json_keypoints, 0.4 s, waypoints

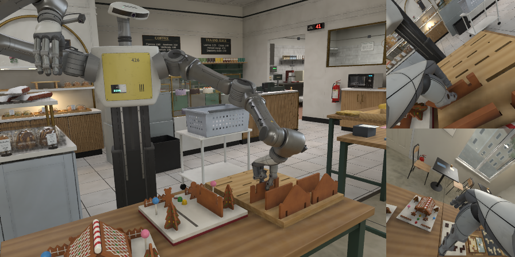R 603 -200 1323, 0 0 -100, 100 0 0, 104, tips 9 -10 133, 25 112 135, 7 113 135, -11 113 131. L 563 473 871, -5 -2 -100, 93 37 -5, 0, tips 17 -39 134, 18 -58 135, 7 -49 68, -11 -47 60. Base. Camera 1492 -14 1298, -96 22 -19, 23 97 -4
{"right": {"points": [603.0, -199.4, 1442.9, 540.9, -199.6, 1323.0, 664.6, -199.6, 1322.8], "thumb": [8.8, -10.0, 133.1], "index": [24.9, 112.2, 134.9], "middle": [6.5, 112.7, 135.3], "ring": [-11.4, 113.1, 131.3]}, "left": {"points": [568.4, 475.4, 990.5, 572.0, 476.5, 870.2, 553.4, 469.1, 871.2], "thumb": [16.7, -39.4, 133.8], "index": [17.8, -58.3, 135.2], "middle": [7.2, -48.6, 68.0], "ring": [-10.8, -46.7, 60.5]}, "base": [0.0, 0.0, 0.000]}

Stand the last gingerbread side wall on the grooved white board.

{"right": {"points": [603.1, -199.4, 1442.8, 541.0, -199.5, 1322.9, 664.7, -199.5, 1322.7]}, "left": {"points": [568.9, 473.9, 1021.6, 571.5, 474.9, 901.2, 552.6, 467.4, 902.5], "thumb": [17.6, -51.8, 129.9], "index": [19.6, -47.0, 130.8], "middle": [7.2, -48.0, 68.3], "ring": [-10.8, -46.8, 60.5]}, "base": [0.0, -0.1, 0.000]}
